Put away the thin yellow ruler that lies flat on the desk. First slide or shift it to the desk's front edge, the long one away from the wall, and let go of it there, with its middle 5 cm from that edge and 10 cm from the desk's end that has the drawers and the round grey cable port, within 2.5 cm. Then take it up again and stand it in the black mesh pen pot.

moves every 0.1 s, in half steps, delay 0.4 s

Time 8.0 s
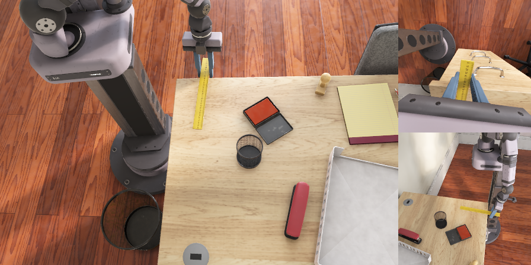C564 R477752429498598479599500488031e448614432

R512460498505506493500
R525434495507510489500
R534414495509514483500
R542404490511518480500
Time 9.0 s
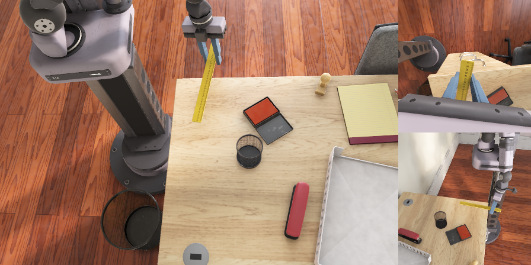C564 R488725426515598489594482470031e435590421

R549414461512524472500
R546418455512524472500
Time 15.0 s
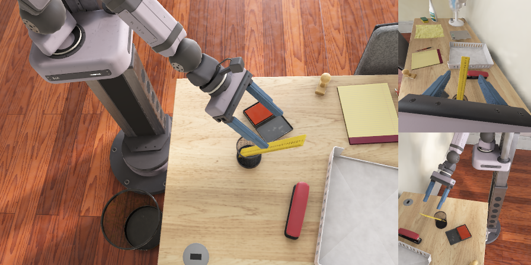C564 R522683339567567466455500411085e423583388

hold
hold
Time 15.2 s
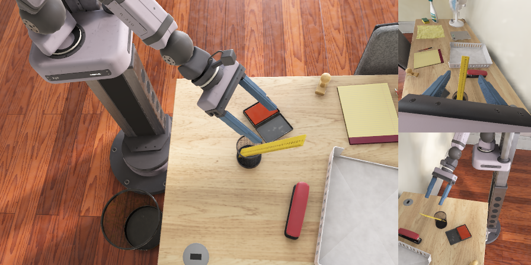C564 R519681340566567466455500411085e422581389

hold
hold
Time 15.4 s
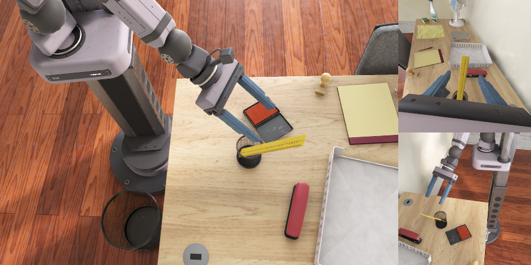C564 R519681340566567467455500411085e422581389

hold
hold
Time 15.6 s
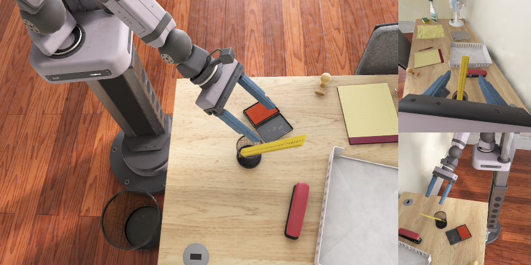C564 R519681340566567467455500411085e422581389

hold
hold
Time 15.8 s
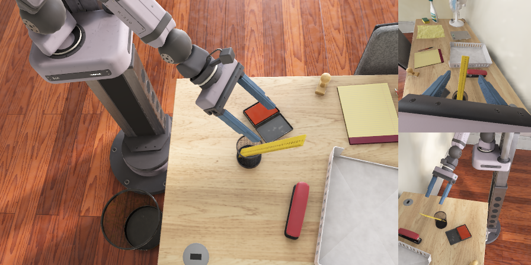C564 R519681340566567467455500411085e422581389

hold
hold
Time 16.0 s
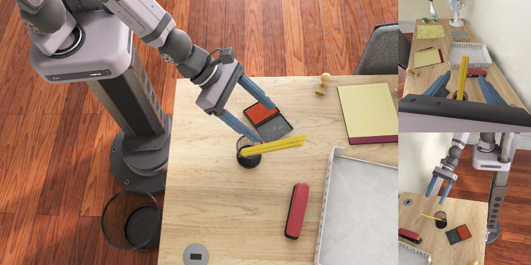C564 R519681340566567467455500411085e422581389

done
